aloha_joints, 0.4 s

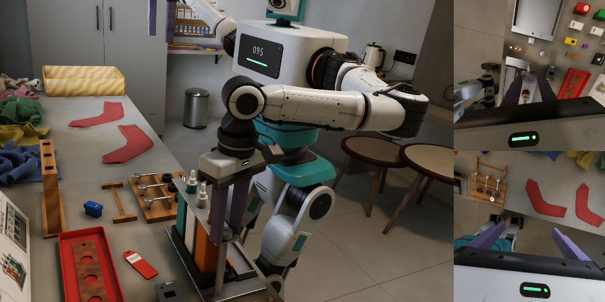R joints 148 58 -108 108 129 -111 53, 330 -283 1194, 0 0 -100, 0 -100 0, 128. L joints 90 64 -86 86 -91 93 -53, 491 413 941, 0 0 -100, 97 25 0, 40. Torso joints 358. Base. Camera 844 889 1362, -53 -75 -40, -84 53 10
[1.562, 1.110, -1.503, 1.504, -1.580, 1.626, -0.929, 0.31, 2.586, 1.007, -1.882, 1.884, 2.259, -1.936, 0.923, 1.00, 0.358, 0.000, 0.000, 0.000]

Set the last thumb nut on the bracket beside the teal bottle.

[1.593, 1.106, -1.487, 1.499, -1.569, 1.671, -0.978, 0.31, 2.586, 1.007, -1.882, 1.884, 2.259, -1.936, 0.923, 1.00, 0.358, 0.000, 0.000, 0.000]
